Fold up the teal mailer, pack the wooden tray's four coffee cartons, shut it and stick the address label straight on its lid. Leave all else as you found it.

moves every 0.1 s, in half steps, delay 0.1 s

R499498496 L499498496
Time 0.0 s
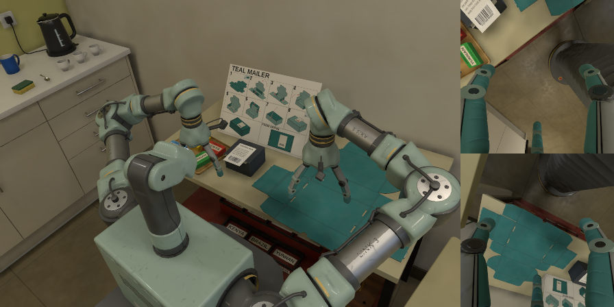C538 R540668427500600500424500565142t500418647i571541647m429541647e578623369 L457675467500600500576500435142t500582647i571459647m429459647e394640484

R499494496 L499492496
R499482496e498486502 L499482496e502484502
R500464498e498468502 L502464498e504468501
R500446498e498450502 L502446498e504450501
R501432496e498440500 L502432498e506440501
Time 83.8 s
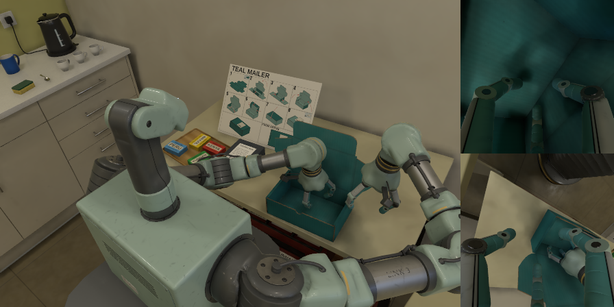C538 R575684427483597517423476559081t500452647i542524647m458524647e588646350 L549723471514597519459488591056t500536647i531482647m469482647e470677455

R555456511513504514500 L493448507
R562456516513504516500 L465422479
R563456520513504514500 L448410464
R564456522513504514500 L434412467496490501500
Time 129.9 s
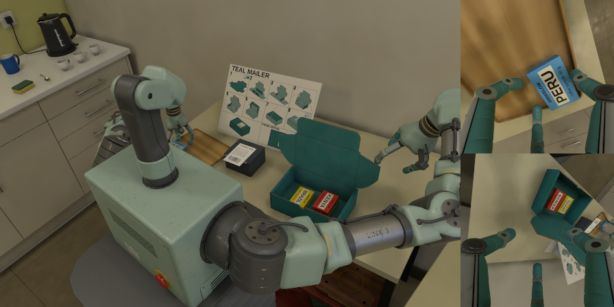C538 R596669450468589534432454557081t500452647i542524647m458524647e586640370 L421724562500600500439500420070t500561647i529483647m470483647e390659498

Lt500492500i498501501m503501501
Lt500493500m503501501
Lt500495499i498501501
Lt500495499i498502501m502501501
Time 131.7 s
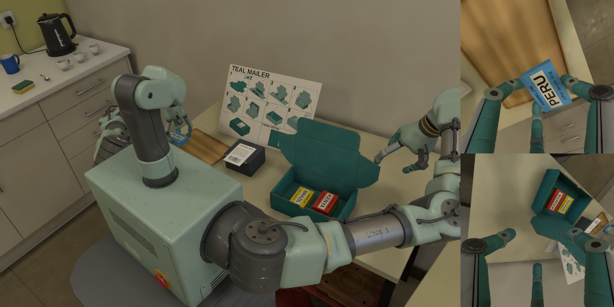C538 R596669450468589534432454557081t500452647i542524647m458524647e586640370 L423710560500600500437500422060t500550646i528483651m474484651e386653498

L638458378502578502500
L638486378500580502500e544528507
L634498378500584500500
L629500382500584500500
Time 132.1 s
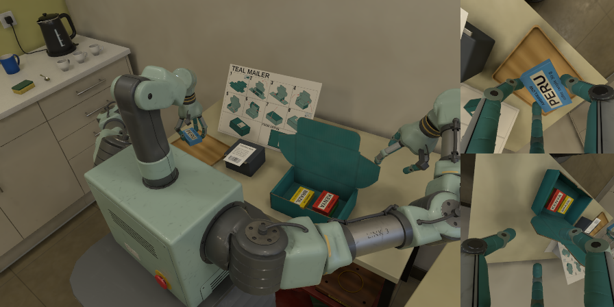C538 R596669450468589534432454557081t500452647i542524647m458524647e586640370 L445701541500600502411501454060t500550646i528483651m474484651e387652499

L625500382502584500500
L621498385502582500500
L621498385502580500500e600532508
L620500387502574500500e609534504
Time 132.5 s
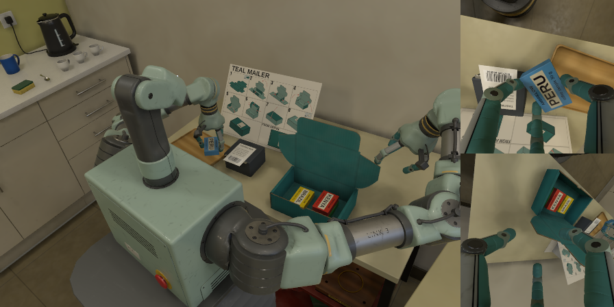C538 R596669450468589534432454557081t500452647i542524647m458524647e586640370 L465701522501600503400501501060t500550646i528483651m474484651e399657501

L621500391502568500500e618532500
L619500394500560500500e624524497
L620500398500550500500e629518492
L622500399500538500500e634514485
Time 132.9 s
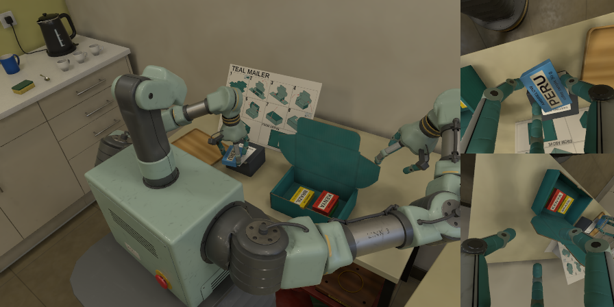C538 R596669450468589534432454557081t500452647i542524647m458524647e586640370 L485702504502600504408500540060t500550646i528483651m474484651e416662501

L625500403500526500500e640512475
L633502403e648510465
L640504406e653508452
L648506406502502498500e657508437
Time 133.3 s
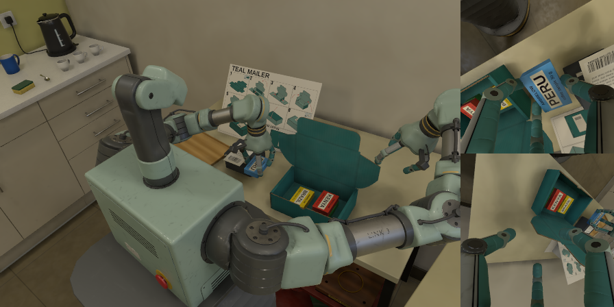C538 R596669450468589534432454557081t500452647i542524647m458524647e586640370 L506702487502600503417500556060t500550646i528483651m474484651e439663498

L649506410e654508423
L635506421e636508419
L611506434e612508422
L571504457
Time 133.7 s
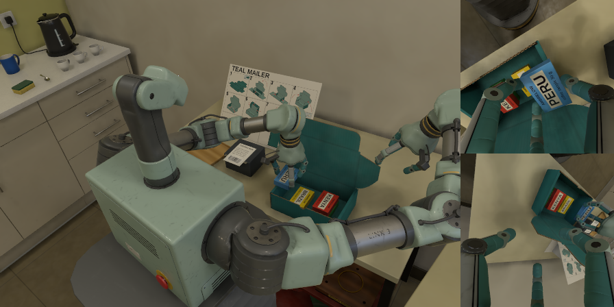C538 R597669450468589534432454557081t500452647i542524647m458524647e586640370 L531704472502600503418500557060t500550646i528483651m474484651e463664487

hold
hold
hold
hold
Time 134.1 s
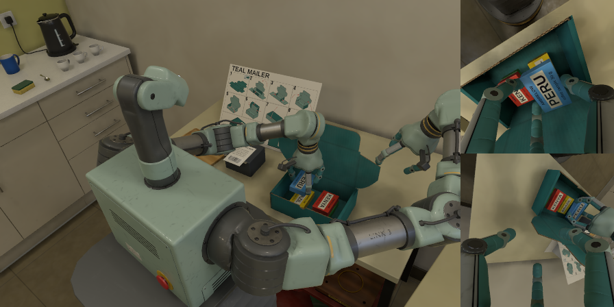C538 R597669450468589534432454557081t500452647i542524647m458524647e586640370 L540705467502600504418500557060t500550646i528483651m474484651e472664480

hold
hold
hold
L496496501
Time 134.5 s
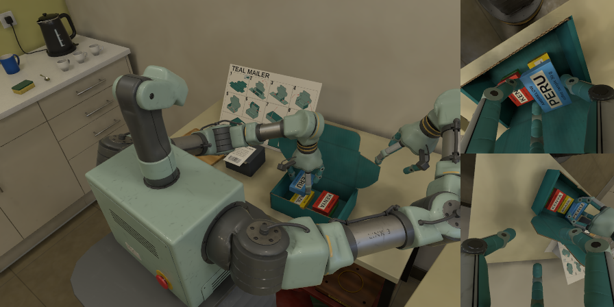C538 R597669450468589534432454557081t500452647i542524647m458524647e586640370 L540705467503600504418500557060t500550646i528483651m474484651e472664480

L495496503
hold
hold
hold
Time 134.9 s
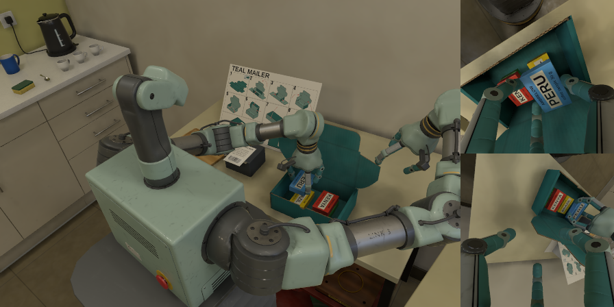C538 R597669450468589534432454557081t500452647i542524647m458524647e586640370 L540705467503600504418500557060t500550646i528483651m474484651e472664480

L498518502
L501540506
L499558506
L499560504
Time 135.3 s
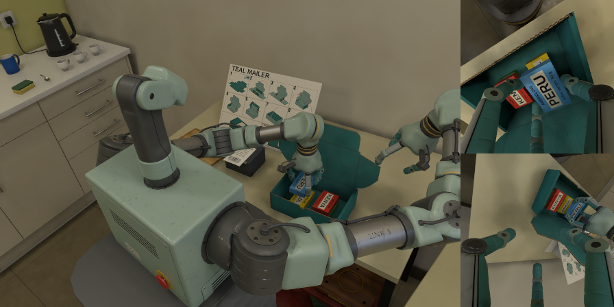C538 R597669450468589534432454557081t500452647i542524647m458524647e586640370 L540709468503600503418500557060t500550646i528483651m474484651e471666479

L496554503e498544470
L498546500500500500500e500538471
L496528499
hold
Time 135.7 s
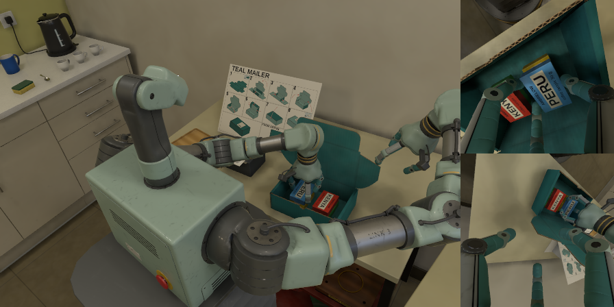C538 R597669450468589534432454557081t500452647i542524647m458524647e586640370 L540719469502600503418500557060t500550646i528483651m474484651e470675474

hold
hold
L498498498t500509499i503500499m497498500
Li504501499m496498500
Lt500509499
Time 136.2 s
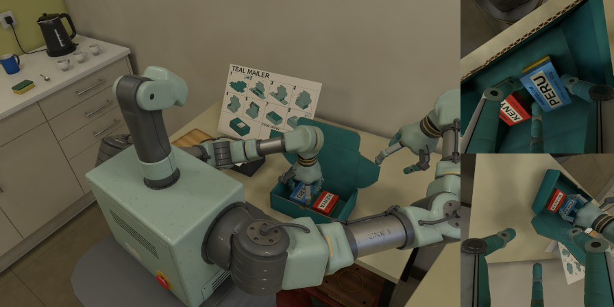C538 R597669450468589534432454557081t500452647i542524647m458524647e586640370 L540719469503600503418500557061t500552646i528483651m473484651e470675474

Lt500506499i503499499m498499499
Lt500503500i502498499m497499499
Lt500501501i502497499
Lm497499499
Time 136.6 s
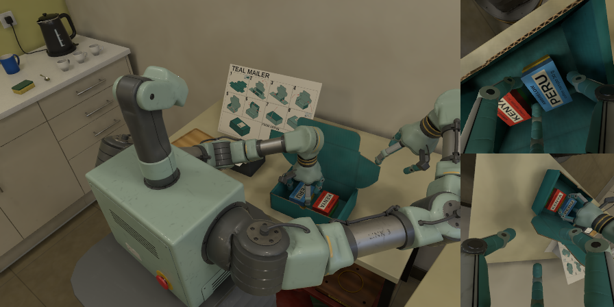C538 R597669450468589534432454557081t500452647i542524647m458524647e586640370 L540719468502600503418500557072t500562645i532483649m470482650e470675474

Lt500501501i501498499m497499499
Lt500502500
Lt500503500i500500499
Li499501499m500500499
